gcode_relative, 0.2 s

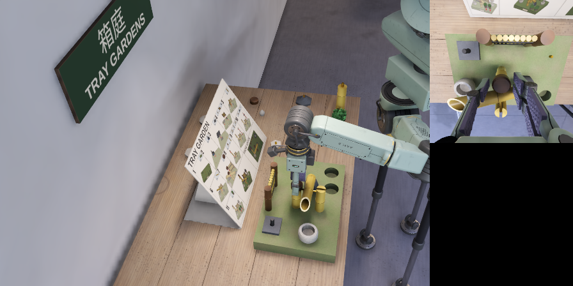R 651 117 997, 0 0 -100, -56 -83 0, 47. Base. Camera 1095 949 2091, -18 -70 -69, -94 33 -10

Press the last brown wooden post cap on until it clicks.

G4 P0
